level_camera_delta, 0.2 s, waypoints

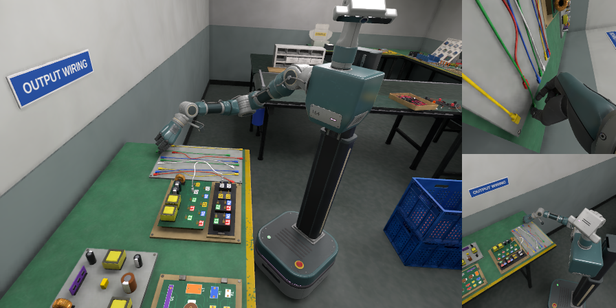R -291 605 957, -64 77 3, -5 0 -100, 8, tips 15 30 124, 15 63 125, 6 43 74, -10 40 66, -22 39 60. Base. Camera 1425, 3 54 84, 100 -5 0

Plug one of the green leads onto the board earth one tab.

R500500500t500500500i500500500m500500500r500500500l500500500 B500500500
